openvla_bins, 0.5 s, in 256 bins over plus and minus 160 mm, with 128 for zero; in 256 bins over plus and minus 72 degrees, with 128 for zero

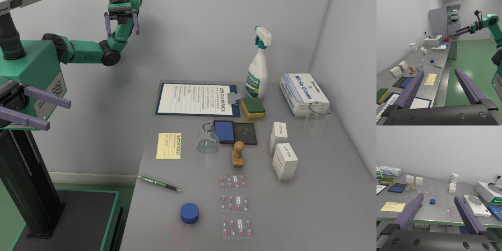R -274 -25 617, 95 31 5, -12 52 -85, 80. L -216 -312 1003, 21 79 -57, -98 15 -15, 80. Camera 676, 0 -78 -62

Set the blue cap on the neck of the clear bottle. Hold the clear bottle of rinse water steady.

156 140 134 131 125 134 223 145 155 121 129 124 125 255
